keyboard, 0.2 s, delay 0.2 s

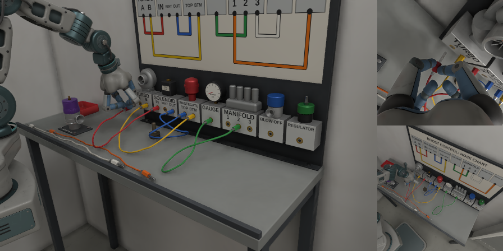R -235 339 1088, 22 93 30, 71 6 -71, 26, tips 0 -25 162, 4 0 153, 0 20 124, -21 0 124. Base. Camera 431, -2 36 93, 100 5 0

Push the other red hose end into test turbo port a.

> x15
